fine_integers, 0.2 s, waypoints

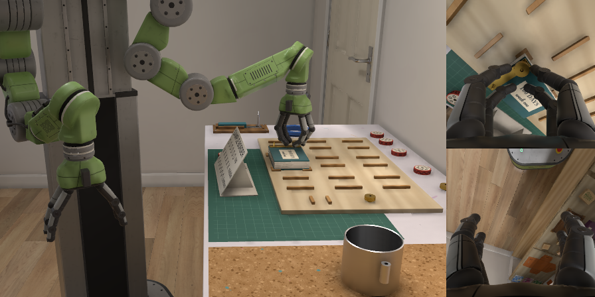R 404 -140 30, 0 0 -100, 0 100 0, 126, tips 18 -74 147, 18 74 147, -18 74 147, -18 -74 147. L 210 530 61, 0 0 -100, 90 45 0, 29, tips 18 23 147, 18 -22 147, -18 -14 144, -18 14 144. Base. Camera 1339 -315 490, -84 45 -31, 47 88 0
40434,-13964,3000,-9,-31414,-6,12610,1843,-7385,14667,1842,7367,14672,-1842,7366,14673,-1842,-7366,14673,21048,53022,6110,-16531,-26689,10,2903,1775,2272,14693,1842,-2231,14676,-1842,-1420,14407,-1842,1351,14417,0,0,0

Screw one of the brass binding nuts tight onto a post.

40443,-13933,3001,-10,-31424,-14,12610,1843,-7381,14668,1842,7362,14674,-1842,7362,14675,-1842,-7362,14675,22001,54307,6113,-2924,-31242,45,3195,1857,2341,14698,1842,-2299,14673,-1842,-2216,14645,-1842,2272,14667,-50,49,2
